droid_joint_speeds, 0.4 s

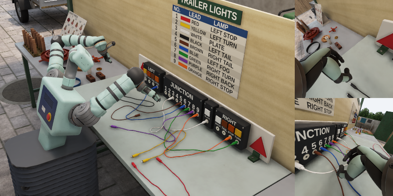R joints 142 43 -118 103 -137 116 -39, 611 -153 906, 55 -9 -83, 0 -99 11, 7, tips 15 26 91, 15 53 92, 5 37 62. L joints 146 92 -105 117 -128 114 -79, 540 313 991, 33 -30 -90, -16 -95 26, 12, tips 15 -22 90, 14 -57 91, 5 -37 62. Torso joints 98. Base. Camera -385 -1573 1918, 47 73 -50, 84 -54 0

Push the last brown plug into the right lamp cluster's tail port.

[0.08, 0.00, 0.34, 0.63, 0.20, 0.34, 0.44, 0.92, 0.000, 0.000, 0.000, 0.000, 0.000, 0.000, 0.000, 0.000, 0.000, 0.01, 0.00, 0.00, 0.00, 0.00, 0.01, -0.01, 0.85, 0.000, 0.000, 0.000, 0.000, 0.000, 0.000, 0.000, 0.000, 0.000, -0.002, 0.000, 0.000, 0.000]
